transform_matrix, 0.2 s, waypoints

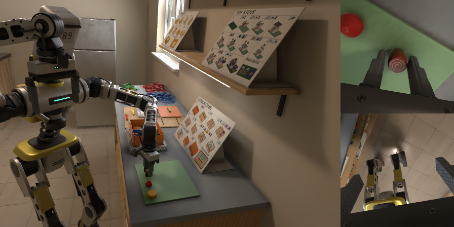R 422 -198 453, 0 0 -100, 0 -100 0, 110. L 471 175 32, 0 0 -100, -93 38 0, 33. Base. Camera 1041 -544 697, -51 78 -37, 82 57 7
right matrix: 1.000 -0.001 0.000 0.422 -0.001 -1.000 0.001 -0.198 0.000 -0.001 -1.000 0.453; gripper: 0.110
left matrix: -0.377 -0.926 0.001 0.471 -0.926 0.377 0.001 0.175 -0.001 -0.001 -1.000 0.032; gripper: 0.033
base: 0.000 0.000 0.000

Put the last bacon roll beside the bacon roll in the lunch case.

right matrix: 1.000 -0.001 0.000 0.421 -0.001 -1.000 0.001 -0.198 0.000 -0.001 -1.000 0.453
left matrix: -0.378 -0.926 0.002 0.471 -0.926 0.378 -0.004 0.175 0.004 -0.003 -1.000 0.033; gripper: 0.028
